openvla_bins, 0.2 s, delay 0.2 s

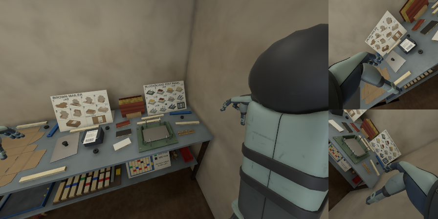R 289 25 466, 0 80 60, -38 -56 74, 81, tips 13 -11 103, 20 89 104, 5 90 105, -9 33 59. L -575 136 415, 0 80 60, 38 56 -74, 81, tips 13 10 103, 18 -89 104, 3 -89 105, -11 -90 102. Base. Head -22 37. Camera 717, 0 -80 -60

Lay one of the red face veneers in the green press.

129 128 128 128 128 128 255 128 128 128 128 128 128 128 128 128 128 128 128 129 128 127 128 128 128 255 128 128 128 128 128 128 128 128 128 128 128 128 138 133 127 128 128
